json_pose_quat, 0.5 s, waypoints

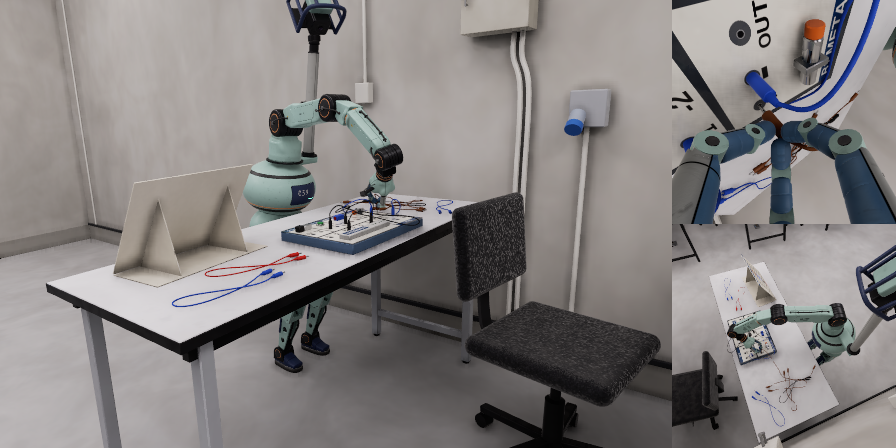R 499 -65 837, -51 49 -71, -54 46 71, 6, tips 0 -18 147, 11 0 143, -5 -1 141. Base. Camera 1510 -1540 1174, -62 75 -23, 78 63 -3
{"arm": {"position": [0.499, -0.065, 0.837], "rotation": [0.144, 0.379, -0.842, -0.355], "gripper": 0.006, "thumb": [0.000, -0.018, 0.147], "index": [0.011, 0.000, 0.143], "middle": [-0.005, -0.001, 0.141]}, "base": [0.000, 0.000, 0.000]}

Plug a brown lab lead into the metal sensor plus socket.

{"arm": {"position": [0.499, -0.065, 0.832], "rotation": [0.146, 0.378, -0.841, -0.358], "thumb": [0.000, -0.016, 0.147], "index": [-0.002, 0.000, 0.137], "middle": [0.012, -0.005, 0.128]}}
